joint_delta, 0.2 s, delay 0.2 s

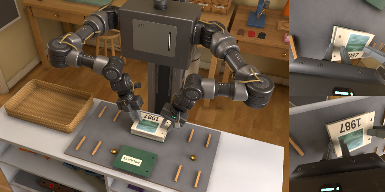R joints 92 11 -100 115 -62 -7 12, 416 20 57, 1 34 -94, 0 94 34, 24. L joints 84 42 -90 127 -69 -3 -7, 416 160 55, 0 -36 -93, 0 -93 36, 24. Torso joints 712. Base. Camera 1310 403 1053, -70 -27 -66, -35 94 -1

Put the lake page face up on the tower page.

R491501499497508491494499 L491501500496509494491499
